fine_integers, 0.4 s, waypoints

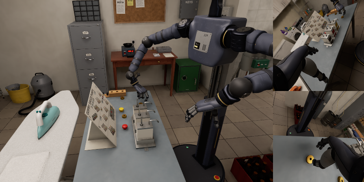R 368 -320 67, -1 0 -100, -55 83 0, 46, tips 15 16 124, 23 78 125, 6 78 125, -10 40 66, -21 39 59. L 419 381 327, 0 0 -100, -57 82 0, 96, tips 15 12 123, 21 -106 124, 4 -106 125, -13 -107 122, -28 -104 102. Base. Camera 934 838 807, -36 -81 -46, -91 41 -2
36759,-32004,6663,9020,-30034,-26,4646,1510,1614,12423,2327,7769,12532,622,7752,12497,-971,4017,6586,-2095,3941,5947,41875,38050,32681,9413,-29964,17,9600,1507,1202,12308,2107,-10567,12423,400,-10621,12530,-1251,-10690,12154,-2811,-10438,10221,0,0,0

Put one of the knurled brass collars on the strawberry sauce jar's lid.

37759,-33377,4229,7595,-30452,34,4675,1516,1596,12424,2325,7786,12533,622,7764,12496,-984,4049,6601,-2070,3943,5947,41933,38100,32709,9419,-29957,14,9600,1507,1202,12308,2107,-10567,12423,400,-10621,12530,-1251,-10690,12154,-2812,-10438,10221,25,0,-1
